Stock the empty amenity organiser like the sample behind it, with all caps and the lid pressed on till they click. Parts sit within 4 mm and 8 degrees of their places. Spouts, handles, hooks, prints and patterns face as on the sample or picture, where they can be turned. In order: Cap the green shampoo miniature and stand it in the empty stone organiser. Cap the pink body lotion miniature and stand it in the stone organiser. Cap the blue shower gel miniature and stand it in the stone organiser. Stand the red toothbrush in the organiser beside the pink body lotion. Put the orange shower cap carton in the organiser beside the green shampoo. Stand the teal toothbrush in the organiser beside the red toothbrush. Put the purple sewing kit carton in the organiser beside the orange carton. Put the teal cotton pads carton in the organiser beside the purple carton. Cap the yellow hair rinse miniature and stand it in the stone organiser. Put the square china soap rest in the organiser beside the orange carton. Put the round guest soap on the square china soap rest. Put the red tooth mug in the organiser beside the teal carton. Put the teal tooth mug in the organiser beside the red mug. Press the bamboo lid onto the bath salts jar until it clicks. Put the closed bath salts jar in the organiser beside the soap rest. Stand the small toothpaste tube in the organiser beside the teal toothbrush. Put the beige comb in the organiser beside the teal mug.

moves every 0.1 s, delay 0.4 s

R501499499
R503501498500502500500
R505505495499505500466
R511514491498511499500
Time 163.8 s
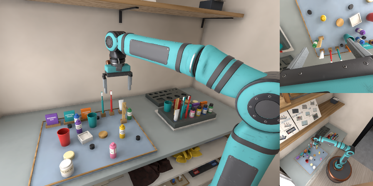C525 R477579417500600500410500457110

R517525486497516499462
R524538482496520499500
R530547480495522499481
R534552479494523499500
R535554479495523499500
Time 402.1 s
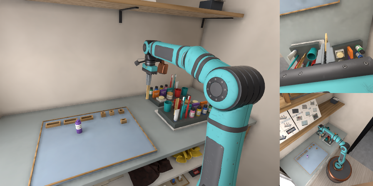C525 R520591477499600499453501588003

R550496551
R550497551
R550498550
R551498549501499499500
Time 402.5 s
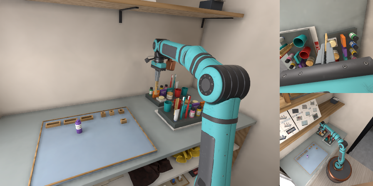C525 R536589495500600500452500588003

R552499549
R553500548
R552502547
R552506546
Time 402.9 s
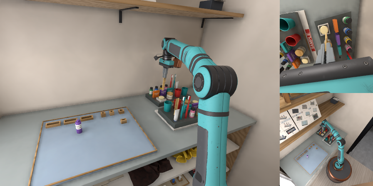C525 R552588512499600499451501587003

R552510545
R548519541
R541527535
R529532524
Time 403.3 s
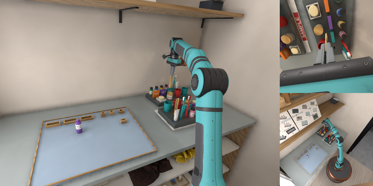C525 R569589528500600500450500587003

R517532514
R509526506
R503519502
R501511500
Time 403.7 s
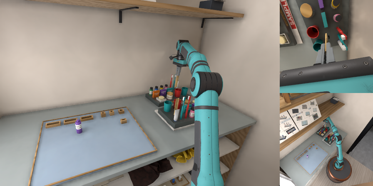C525 R586596544500600499450500587003

hold
hold
hold
hold
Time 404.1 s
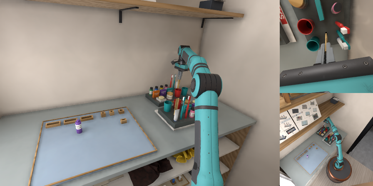C525 R589604547500600500450500587003

hold
R498498498
hold
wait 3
R499500499
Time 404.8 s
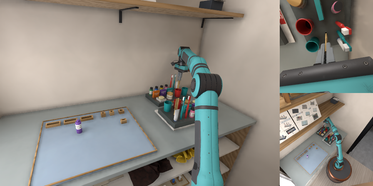C525 R589605547500600500450500587003

R499502499500500501500
R499504498
R500506498
R500506498
R499506499
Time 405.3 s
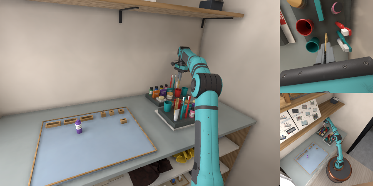C525 R589605547500600500450500587003

R499507499
R499509499
R500499499500500500500
hold
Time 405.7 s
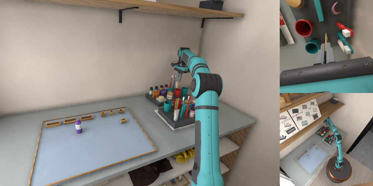C525 R589607547499600500450499587003

hold
hold
hold
hold
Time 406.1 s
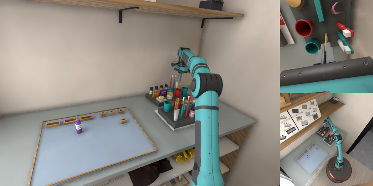C525 R589607547499600500450500587003

R499498499500500500500
R500497499
R500496499
R500498498500501500500
R500501498
